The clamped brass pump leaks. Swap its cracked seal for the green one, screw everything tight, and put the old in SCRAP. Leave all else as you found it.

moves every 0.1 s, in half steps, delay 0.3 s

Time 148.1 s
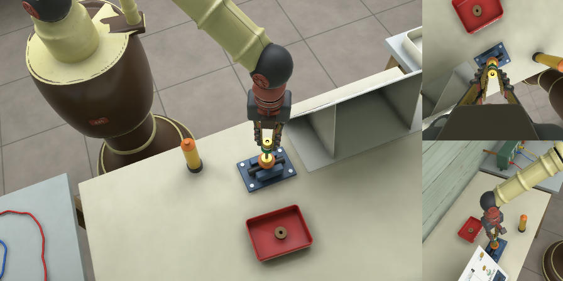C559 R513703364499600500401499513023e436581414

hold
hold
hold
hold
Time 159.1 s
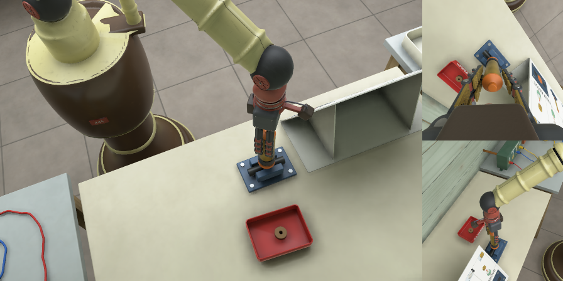C559 R513703364500600500534500594049e437581414

R497498503500392500500
R498498501500390500500
R498498501500390500500
R498498501500392500500
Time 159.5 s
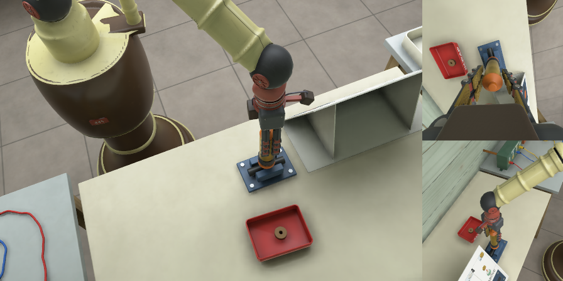C559 R513703364500600500480500598049e436580414

R496498501500392500500
R496498501500390500500
R498498501499390502500
R498498501499390502500
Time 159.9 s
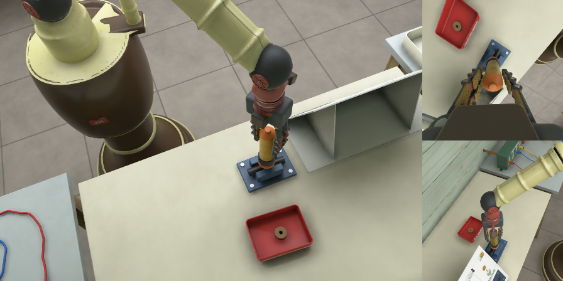C559 R513703364501600500414500551049e436580414

R499496502500392500500
R498496501500392500500
R498496501498390499500
R498498501500390500500
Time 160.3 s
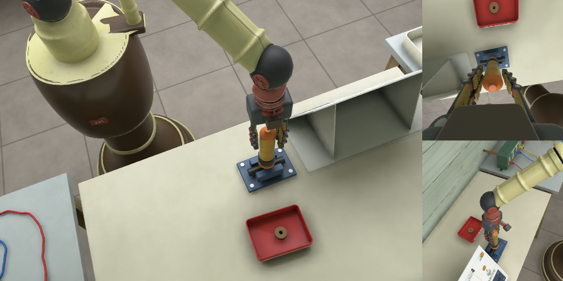C559 R513703364500600500404500470049e436581414

R498498501500392500500
R498498501500392500500
R498498501500390500500
R499498502500390500500
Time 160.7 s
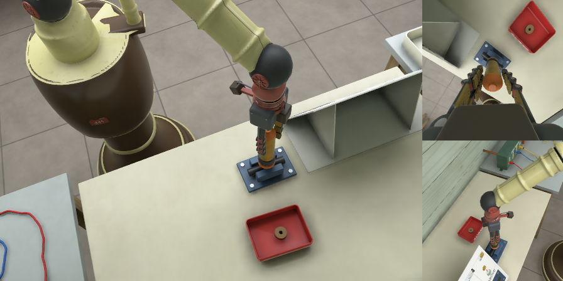C559 R513703364500600500457500409049e436580414

R499498502498392499500
R498496501498392499500
R497496503500390500500
R497498503500390500500
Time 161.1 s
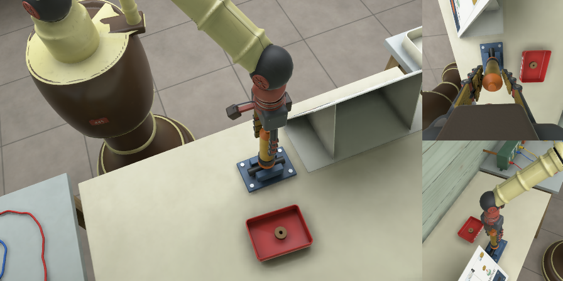C559 R513703364500600501538501408049e436581414

R498498501500390500500
R498498501500392500500
R498498501500392500481
R498498501500390500500
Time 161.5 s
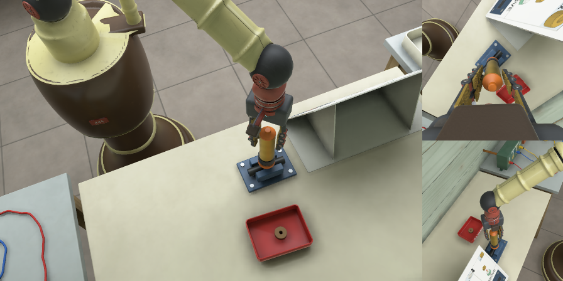C559 R513703364500600500594500466049e436580414

R498496501500398500500
R498496501500438500500
R498498501501478498500
hold
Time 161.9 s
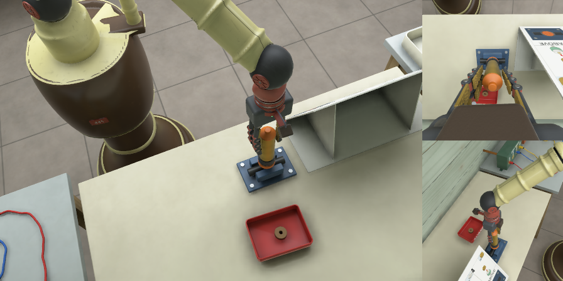C559 R513703364500600500588500547049e436581414

hold
hold
hold
R498498501500548500500
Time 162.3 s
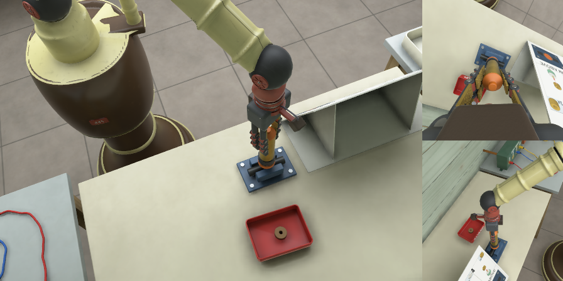C559 R513702364500600501572499570039e436580414

R498498501500594500500
R498498501500608500500
R497498503500608500500
R497498503500608500500
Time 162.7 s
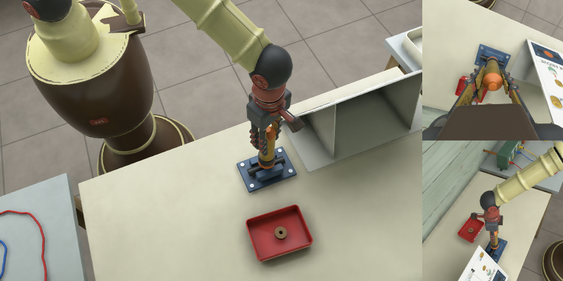C559 R513702364500600501575499566039e436580414

R497498503500610500500
R497498503500610500500
R497498503500610500500
R498498501500610500500
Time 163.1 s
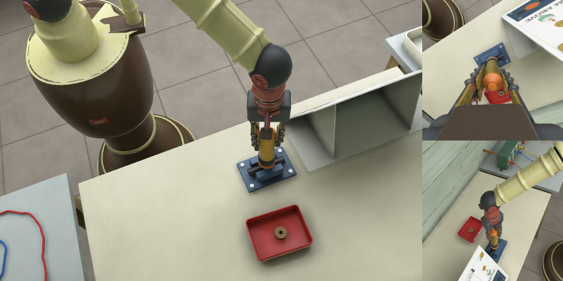C559 R513703364500600500598500481038e436580414

R498498501501608498500
R498498501501608498500
R499498502501610498500
R499498502501610498500
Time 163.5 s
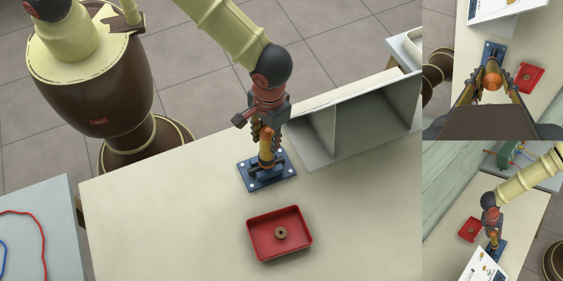C559 R513703364500600500551500414038e436580414

R499498502501610498500
R499498502501610498500
R499498502501610498500
R499498502501608498500
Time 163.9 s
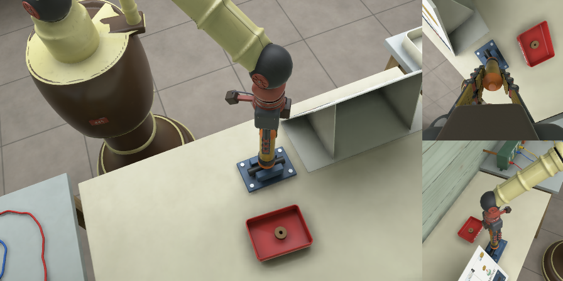C559 R513703364500600500471500404038e436580414

R499498502501608498500
R499498502501610498500
R499498502501610498500
R498498501501610498500
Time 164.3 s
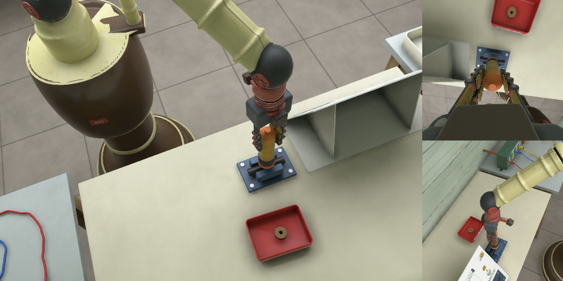C559 R513703364500600500410500457038e436581414

R498498501499610498500
R498498501499610498500
R498498501499608498500
R498498501499608498500
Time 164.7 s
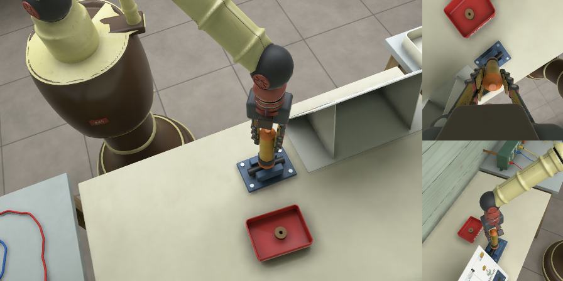C559 R513703364499600500407499538038e436581414

R498498501498610499500
R498498501498610499500
R498498501500602500515
R498498501500564500510
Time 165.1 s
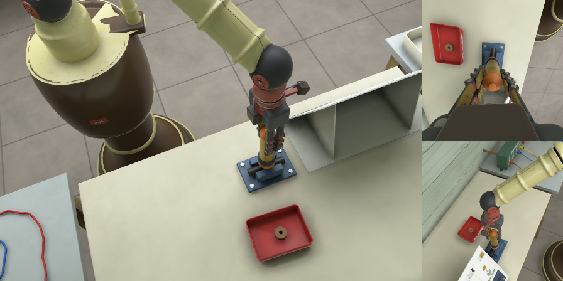C559 R513703364500600501465499594038e436581414

hold
hold
hold
hold
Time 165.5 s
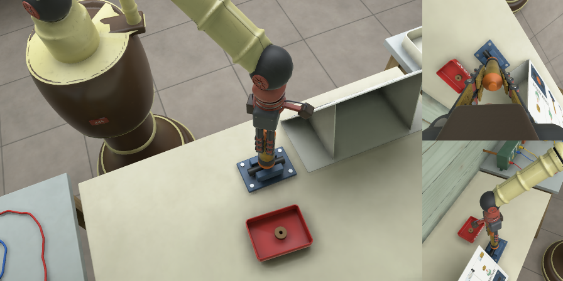C559 R513703364500600501533499594038e436581414

hold
hold
R498498501498454499500
R498498501498408499500
